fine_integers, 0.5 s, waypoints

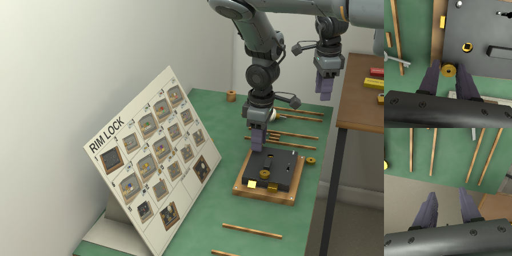R 188 -307 132, 0 0 -100, 38 -93 0, 40. L 330 -93 64, 0 0 -100, 5 100 0, 32. Base. Camera 124 1078 826, 27 -81 -52, -95 -31 -2
18839,-30654,13183,-30810,-6009,-11,3978,33028,-9309,6364,794,31385,-42,3176,0,0,0

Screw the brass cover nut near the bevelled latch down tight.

18837,-30621,13213,-30806,-6008,-13,3978,32997,-9185,6368,-15326,27429,-37,3176,-5,14,-1
